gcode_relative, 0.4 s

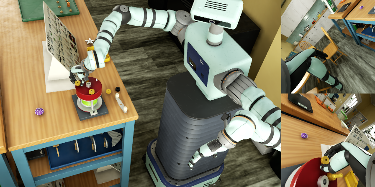R 631 -152 155, 0 1 -100, 59 -81 -1, 25, tips 13 21 104, 20 58 106, 5 58 105. L 356 449 248, 0 0 -100, -100 0 0, 81, tips 13 10 103, 18 -89 104, 3 -90 105. Base. Camera 854 865 1188, -33 -60 -73, -91 40 8

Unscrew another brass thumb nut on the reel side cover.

T1 G91 G1 X0.0 Y0.5 Z-0.1 A-0.1 B0.0 C-16.0 S3.7
T1 M100 (thumb) 1.5 13.9 -4.0
T1 M100 (index) -0.7 -7.9 -2.4
T1 M100 (middle) 0.2 -7.5 -2.5
